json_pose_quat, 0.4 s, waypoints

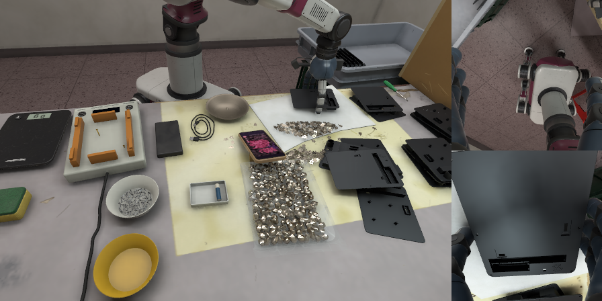R 640 -20 20, 7 4 -100, -51 86 0, 116, tips 0 -67 145, 23 67 147, 0 67 147, -23 67 147. L 500 209 324, 0 0 -100, 0 -100 0, 126, tips 0 76 145, 23 -74 147, 0 -74 147, -23 -74 147. Camera 787 -799 489, -38 59 -72, 82 57 4
{"right": {"position": [0.640, -0.020, 0.020], "rotation": [0.038, -0.266, 0.963, 0.011], "gripper": 0.116, "thumb": [0.000, -0.067, 0.145], "index": [0.023, 0.067, 0.147], "middle": [0.000, 0.067, 0.147], "ring": [-0.023, 0.067, 0.147]}, "left": {"position": [0.500, 0.209, 0.324], "rotation": [0.000, 1.000, 0.000, 0.000], "gripper": 0.126, "thumb": [0.000, 0.076, 0.145], "index": [0.023, -0.074, 0.147], "middle": [0.000, -0.074, 0.147], "ring": [-0.023, -0.074, 0.147]}}

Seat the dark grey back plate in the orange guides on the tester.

{"right": {"position": [0.641, -0.018, 0.022], "thumb": [0.000, -0.066, 0.146], "index": [0.023, 0.066, 0.147], "middle": [0.000, 0.066, 0.147], "ring": [-0.023, 0.066, 0.147]}, "left": {"position": [0.499, 0.210, 0.323]}}
